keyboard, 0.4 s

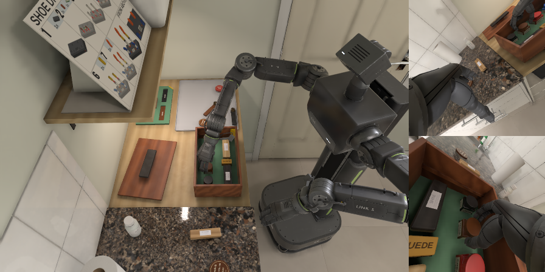R -17 1031 663, -2 100 -4, -47 -4 -88, 46, tips 13 10 104, 20 68 105, 5 68 105, -9 34 55, -18 32 50. L 216 898 372, 0 100 0, 100 0 3, 81, tips 13 10 103, 18 -89 104, 3 -90 105, -11 -90 102, -24 -88 86. Base. Camera 1088, -2 78 63, 100 3 0

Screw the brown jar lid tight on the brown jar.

R> a1 w1 q31
